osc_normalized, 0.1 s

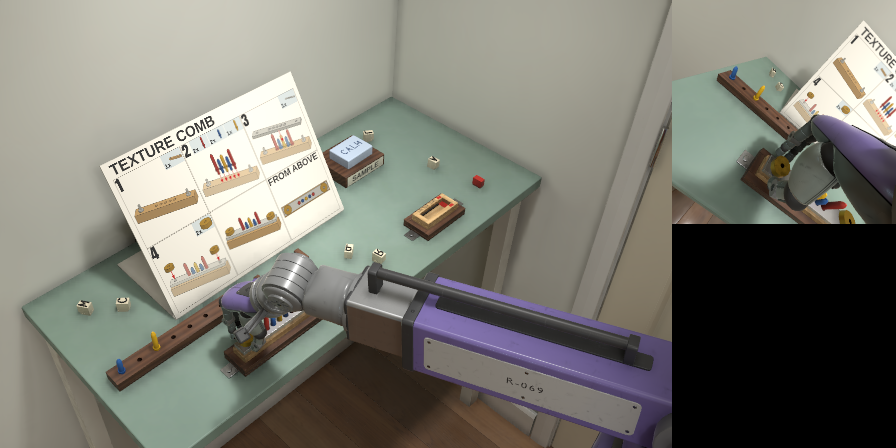R 693 94 59, -2 -1 -100, 99 -14 -2, 28, tips 14 24 122, 23 67 123, 6 68 123, -7 28 64, -17 31 57. Base. Camera 115 638 1030, 43 -60 -68, -81 -59 0

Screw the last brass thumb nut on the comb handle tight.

[0.000, 0.000, 0.000, 0.004, -0.003, 0.319, 0.36, 0.000, 0.000, 0.000, 0.000, -0.006, 0.001, 0.000, 0.000, 0.000, 0.000, 0.000, 0.000, 0.000, 0.000, 0.000, 0.000, 0.000, 0.000]
